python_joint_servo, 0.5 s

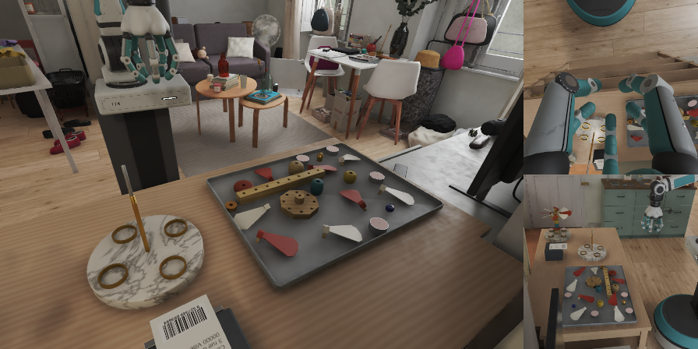R joints -10 -4 111 0 72 -26, 470 70 245, 0 0 -100, 82 58 0, 49, tips 0 -34 147, 31 -10 146, 19 26 146, -19 26 146, -31 -10 146. Torso joints 580. Base. Camera 1234 10 431, -75 36 -56, 42 91 3
arm.servo_j([-0.167, -0.061, 1.938, 0.001, 1.262, -0.446])
arm.gripper.move(0.049)
arm.move_thumb(0.000, -0.034, 0.147)
arm.move_index(0.031, -0.010, 0.146)
arm.move_middle(0.019, 0.026, 0.146)
arm.move_ring(-0.019, 0.026, 0.146)
arm.move_little(-0.031, -0.010, 0.146)
torso.move(0.580)
base.move(0.000, 0.000, 0.000)

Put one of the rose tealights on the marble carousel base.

arm.servo_j([-0.167, -0.060, 1.936, 0.000, 1.264, -0.446])
arm.gripper.move(0.048)
arm.move_thumb(0.000, -0.032, 0.146)
arm.move_middle(0.019, 0.026, 0.147)
arm.move_ring(-0.019, 0.026, 0.147)
base.move(0.039, 0.016, 0.023)
